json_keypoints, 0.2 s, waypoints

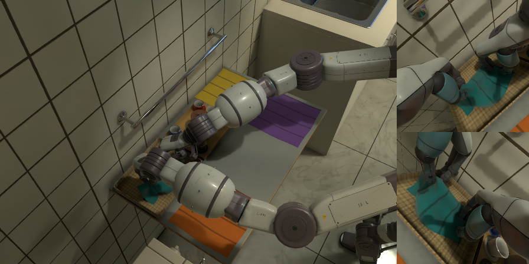R 933 226 25, 0 -1 -100, 100 6 0, 27, tips 23 36 153, 30 84 154, 6 83 154. L 962 362 77, -7 3 -100, -89 44 8, 0, tips 22 -50 152, 30 -70 154, 6 -67 154. Base. Camera 507 987 1278, 24 -58 -78, -94 -35 -2
{"right": {"points": [932.3, 226.4, 145.4, 909.0, 224.3, 25.4, 956.2, 227.3, 25.5], "thumb": [23.0, 35.6, 152.8], "index": [29.9, 84.0, 154.1], "middle": [5.8, 82.6, 154.0]}, "left": {"points": [970.1, 358.5, 196.7, 953.1, 366.9, 77.8, 971.0, 358.0, 76.3], "thumb": [21.6, -49.6, 152.0], "index": [29.6, -69.7, 154.0], "middle": [6.0, -67.0, 154.1]}, "base": [0.0, 0.0, 0.000]}

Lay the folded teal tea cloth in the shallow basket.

{"right": {"points": [933.5, 220.9, 140.4, 909.6, 218.7, 20.4, 958.2, 221.2, 20.5], "thumb": [21.6, 33.8, 153.2], "index": [29.9, 84.2, 154.1], "middle": [5.7, 82.6, 154.1]}, "left": {"points": [975.8, 357.3, 191.3, 959.1, 365.9, 72.3, 976.9, 357.0, 70.9], "thumb": [22.6, -60.1, 148.4], "index": [29.6, -62.2, 151.4], "middle": [6.4, -63.8, 152.9]}}
